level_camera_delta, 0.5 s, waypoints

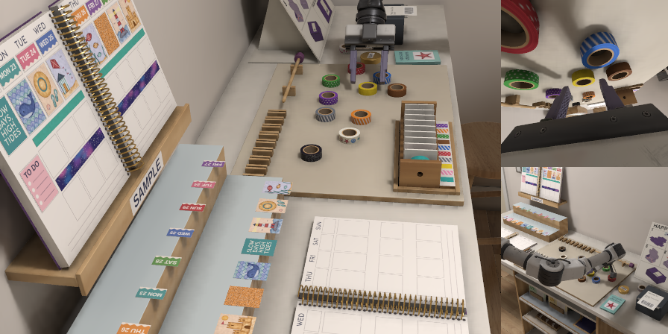R 220 603 1296, -14 74 -66, 98 0 -21, 54. Camera 647, -4 53 84, 100 8 0

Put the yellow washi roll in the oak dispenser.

R500517500500500500500
